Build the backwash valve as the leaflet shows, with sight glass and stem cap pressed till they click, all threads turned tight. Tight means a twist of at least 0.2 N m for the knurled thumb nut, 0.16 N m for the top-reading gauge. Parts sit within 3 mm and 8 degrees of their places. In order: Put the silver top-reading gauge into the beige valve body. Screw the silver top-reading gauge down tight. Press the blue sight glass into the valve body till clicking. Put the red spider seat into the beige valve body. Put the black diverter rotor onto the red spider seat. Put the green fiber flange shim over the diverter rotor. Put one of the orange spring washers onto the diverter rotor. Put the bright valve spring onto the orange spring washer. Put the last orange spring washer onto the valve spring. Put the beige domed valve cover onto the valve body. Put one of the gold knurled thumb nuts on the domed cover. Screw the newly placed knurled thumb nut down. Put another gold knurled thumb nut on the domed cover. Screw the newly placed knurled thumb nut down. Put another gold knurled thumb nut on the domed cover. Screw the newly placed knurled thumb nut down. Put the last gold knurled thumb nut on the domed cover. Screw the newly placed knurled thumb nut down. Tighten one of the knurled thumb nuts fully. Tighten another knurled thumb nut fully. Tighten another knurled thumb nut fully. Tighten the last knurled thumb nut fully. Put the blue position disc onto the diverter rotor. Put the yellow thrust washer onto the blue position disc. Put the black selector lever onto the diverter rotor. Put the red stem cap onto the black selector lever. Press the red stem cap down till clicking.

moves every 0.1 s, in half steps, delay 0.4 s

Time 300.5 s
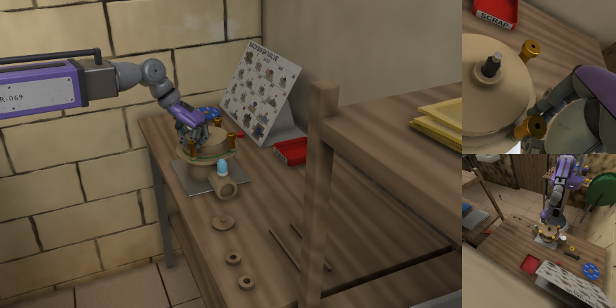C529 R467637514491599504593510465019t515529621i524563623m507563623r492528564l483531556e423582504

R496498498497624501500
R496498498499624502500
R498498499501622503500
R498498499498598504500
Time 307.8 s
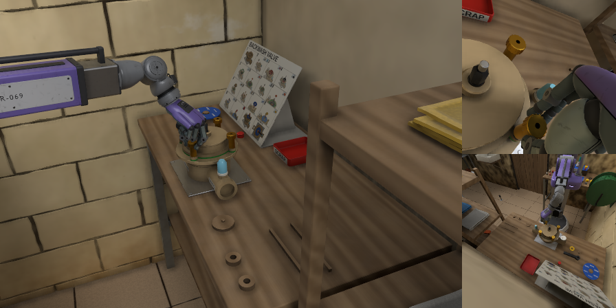C529 R467638514492600506583510446019t515529622i524563623m506563623r492528564l483531556e425583508

R496498498499624502500
R496500498501624503500
R498498499499596502500
R498498499499550502500
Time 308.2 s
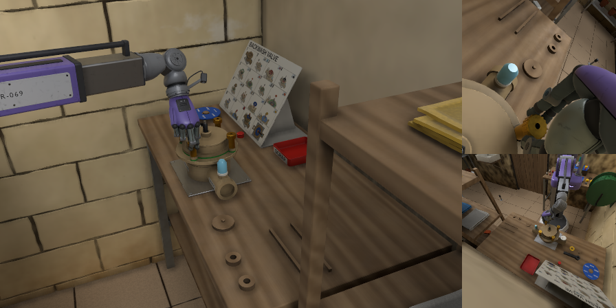C529 R466637514500600509513509401019t515529622i524563623m506563623r492528564l483531556e439583521

hold
Rt504516494i498491498
Rt504518494
Rt503514495i499493498m500494497
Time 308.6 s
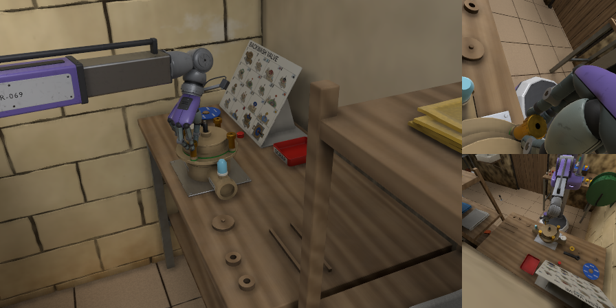C529 R466638514505600507450508414019t514529622i524563623m506563623r492528564l483531556e454583522

Rt500505499i500497500m500498500r500500499
Rt499500500i500499500m500501500r500500501
Rt499499500i499500500m500501500r499500500
R499498497500492500500t499499500i499500500m500501500r500500499
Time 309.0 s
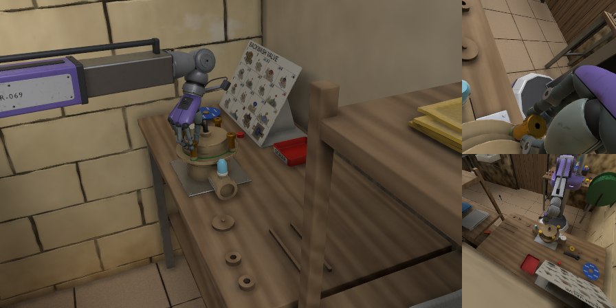C529 R466638514504600507449508414019t516529622i524563623m506563623r492528564l483531556e454583522

R501500498500452500500t499499500i500501500m500501500r500500499
R501500498502408501500t499497500i500503500m500503500
R499498497502384501500t500494500i500509500m500507500r500500503l500500503
R502496496501378498500t500496500i500509499m500507500r499501506l500500508
R501498498501376498500t500499500i500504499m500504500l500500506
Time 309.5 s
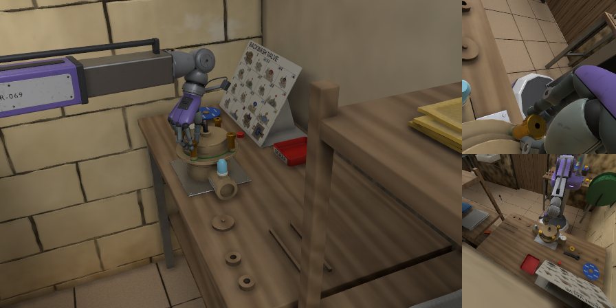C529 R466637514504600507454508412023t515527622i524565623m506565623r492528564l483531556e451583523

R501498498501374498500r499502509l500501509
R501498498501376498500i500498500
R501496498501376498500r500502506
R501498498501376498500l500502504
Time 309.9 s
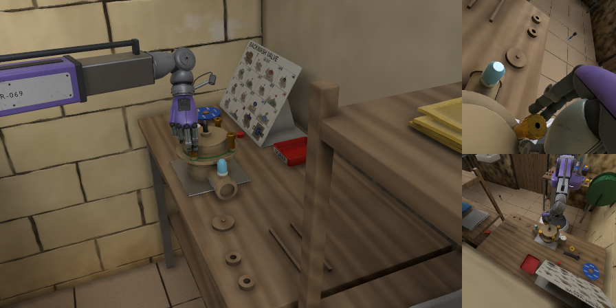C529 R466638514496600509530509405035t515522622i524573623m506572623r492529569l483530561e434583518

R500498500503374497500l500501502
R500498500503376497500l500501502
R500496500503376499500l500500502
R499496502503376499500
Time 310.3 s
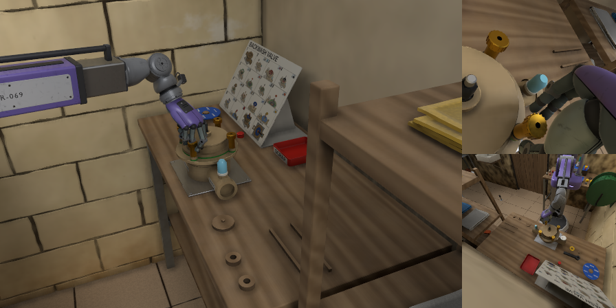C529 R466638514490599503592510462034t515523622i524572623m506572623r491531577l482531568e423583503

R500500500503376499500
R500500500502378501500
R500498500502376501500
R499498502504376502500
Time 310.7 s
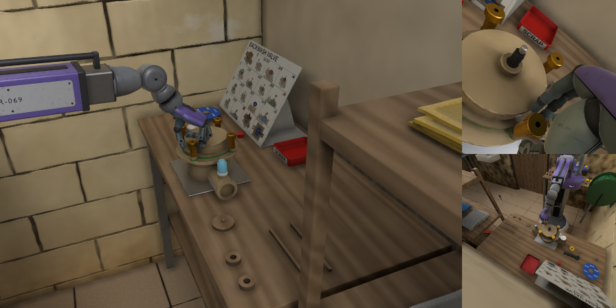C529 R466637514491599494588510546034t515523622i524572623m506572623r492531578l482532570e427582488

R498500499503376503500
R498500499501376503500
R498498499499374502500
R496498498499376502500
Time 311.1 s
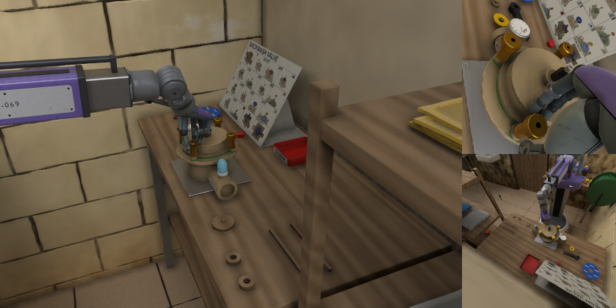C529 R466637514499600490522510597033t515523622i524572623m506571623r492531578l482532571e443583483

R497498497498378504500
R498500495497378503500
R499498497497384501500
R499498497499424502500
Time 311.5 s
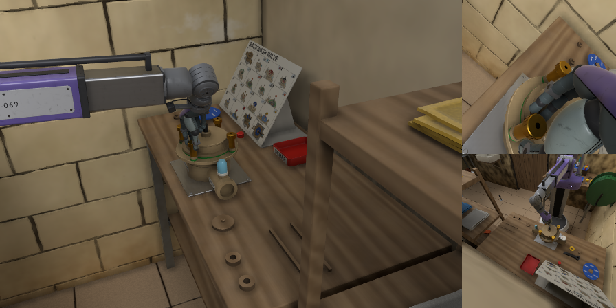C529 R466637514507600493440510579033t515523622i524571623m506571623r492531578l482532571e461583491

R499496497498468504500
hold
R498498499
hold
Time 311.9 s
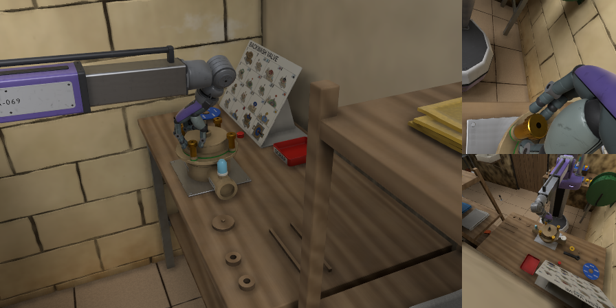C529 R466638514510600500401510511033t515523622i524571623m506572623r492531578l482532571e467583505

hold
Rt500503500m500498500
R499498497t500506500i500496500m500495500
Rm500495500
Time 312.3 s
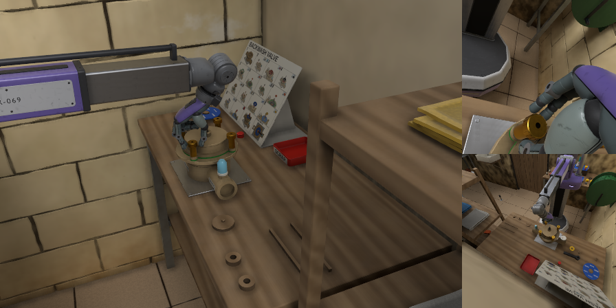C529 R466638514508600500400508505033t515523622i524571623m506572623r492531578l482532571e467583506

Rt500506500i500496500m500495500
Rt500500499i500496500m500495500
Ri500496500m500495500
Ri500496500m500499500
Ri500495500
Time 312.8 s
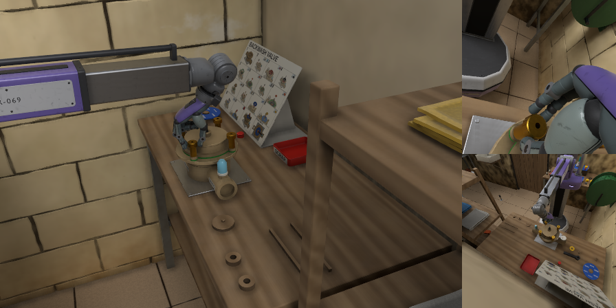C529 R466638514508600499400508505025t515528623i524568623m506567623r492531578l482532571e467583506

Rt501505499i499499500m500497499
Rt502512497i499496499m500493497r500499496l501500497
R501498498501508498500t502514496i499495498m500492497l502499496
R500498500501548498500i499494498m500492497r500499496
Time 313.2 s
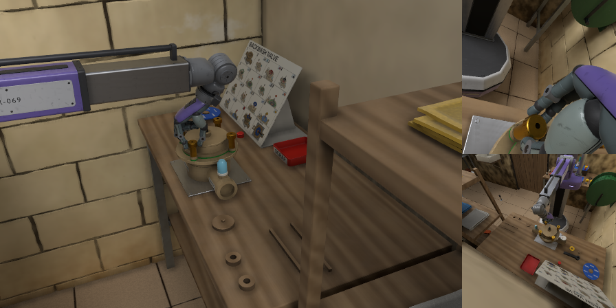C529 R466638514508600499400508505023t514527622i524565623m506564623r492531578l482532571e467583506

R500498500501592498500r500499496l502499496
R501498498500618500500t501513496i499493498m499491497r500499496l502499496
R501498498500624500500t501515496i499492499r500499496
R501498498500624500500t501517494i499491498m499490496r500499496l501499496
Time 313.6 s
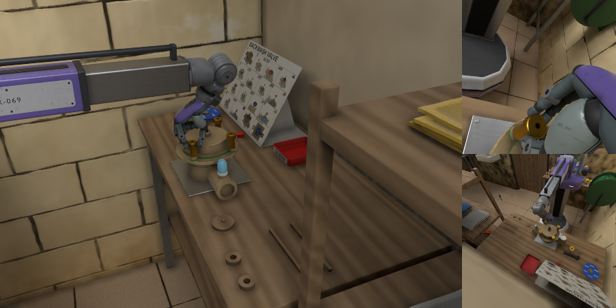C529 R466638514509600499401509510020t515529621i524564623m506564623r492531575l482531568e467583503

R501498498501622498500m500489496r500499496
R501498498501624498500r500499496l501500497
R502498496501624498500t502517494r500499496
R502498496501624498500
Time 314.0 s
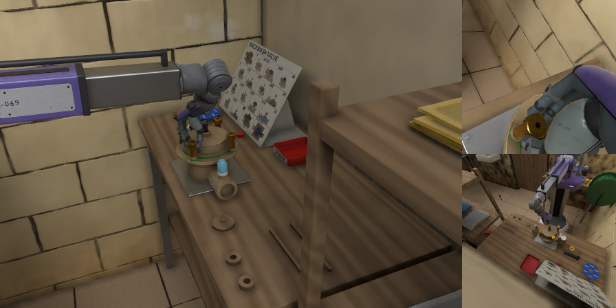C529 R466638514505600492438509578019t515529622i524564623m506563623r492529571l483530563e459583488

R500498496499624497500r500500496l500501499
R500500496499624497500
R500500496499624497500
R500498496499622497500i498491498r499501497l500501499
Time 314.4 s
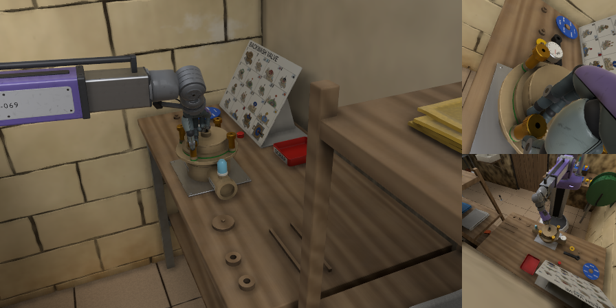C529 R467638514497600491519510598019t514530621i524564623m507563623r492528567l483530559e440583482

R499498497497624497500
R499496497497624497500i498492498l501500499
R499496497497624497500l501500500
R499496497499624497500t503514495i498491498
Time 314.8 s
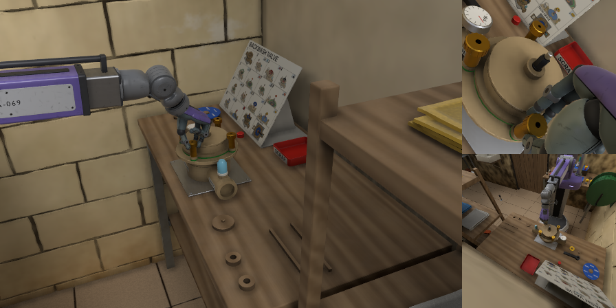C529 R467638514490599496587511548014t514533621i524562622m506561622r492528564l483530558e425583490

R499496497498624499500
R499496497498626499500
R498496499497624501500
R499496497497624501500
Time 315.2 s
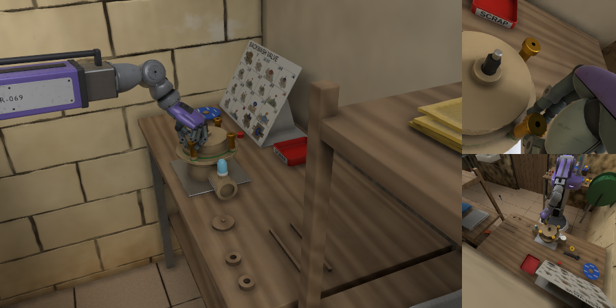C529 R466638514491600504593510465016t514531621i524563623m506561623r492529563l483531557e423583506

R498496499497622501500
R498496499497624501500
R500496500499616502500t505517494
R501494498498576504500
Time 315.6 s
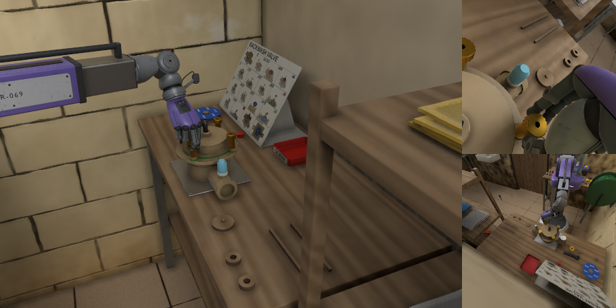C529 R466638514497599510533510406018t514530621i525564623m506562623r492529563l483531557e437583520

hold
R499496497499506502500
Rt508517495
hold
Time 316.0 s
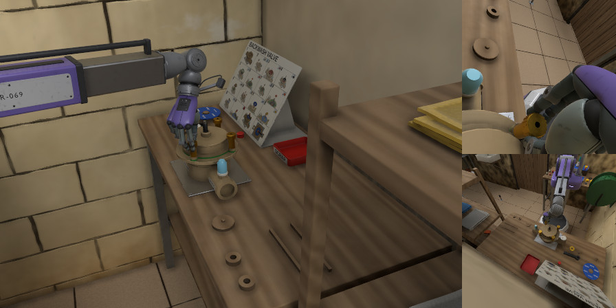C529 R466638514505600508454510411018t512530621i524564623m506563623r492529563l483531557e453584522

Rt504509498i499495499m500495498
Rt500500499i500499500m500501500r500500501l500500501
Rt500500499i500501500r500500501l500500501
Rt500499500r500500499l501500500
R501496498500498500500i500501500m500501500r500500499l500500499
Rt501499500i500501500
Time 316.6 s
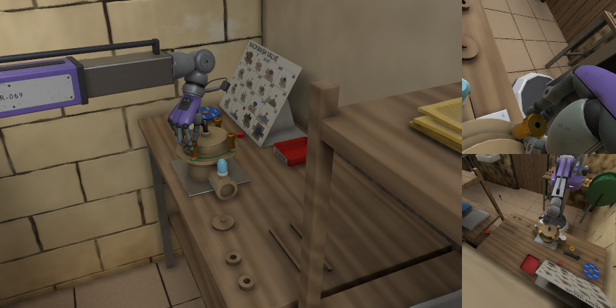C529 R466638514504600507449509414021t511529621i525564623m507564623r492529564l482531557e454584522

R499496497500476500500t501496500i500505500m500505500r500500501l500500501
R500494496500438500500t502493500i500508500m500511499r499501505l501500505
R499492497498406499500t503494501i499507500r499500506l501501509
R501490498496392500500t503497501m500505500r500499507l501500508
R501488498496390500500m500499500r500501508l500501507
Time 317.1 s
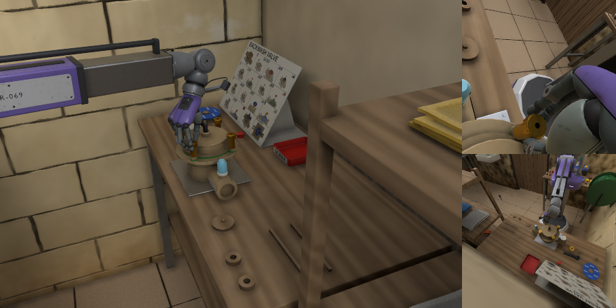C529 R466638514504600507451508413024t511527621i525566623m507566624r492529563l482531556e453583522

R501488498496390498500m500498500r500502506l500502504
R499488497499390497500r499502505l500502504
R498490499499388497500l500501504
R501490498500390496500
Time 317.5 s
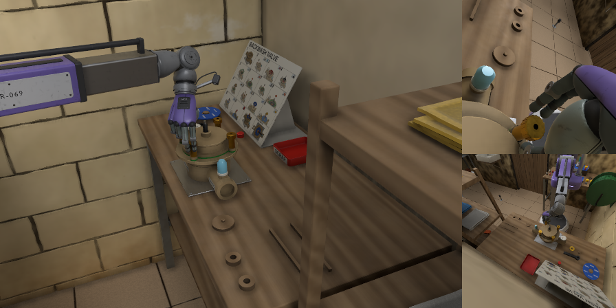C529 R466636514499600507513507401039t514521622i524573623m507575623r492529571l482531564e438582522

R500490500500388496500
R499490497500390496500
R498488499502390496500
R499488497503390495500
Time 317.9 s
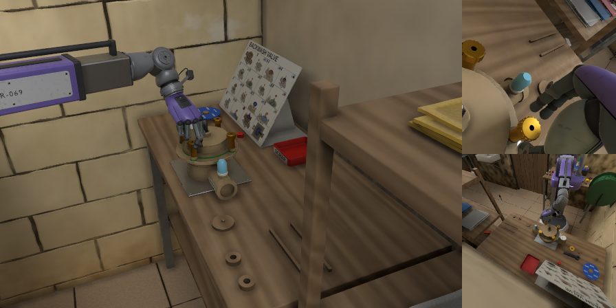C529 R466634514495600503579505438038t515521622i524574623m507574623r491531578l482532569e423581510

R499488497504388495500
R499490497504388495500
R501488498505388498500
R503488499505414498500
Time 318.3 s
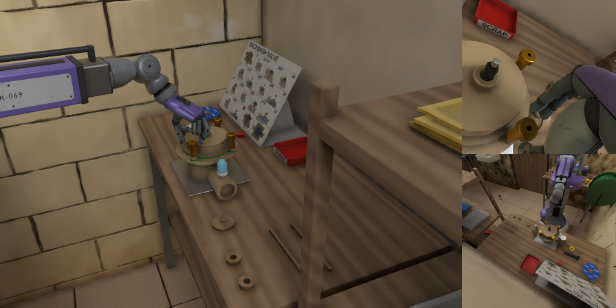C529 R466633514496600498599504510038t515521622i524574623m507574623r491531578l482532570e420580493

R503492499505454498500
hold
R498498499502498501500
hold
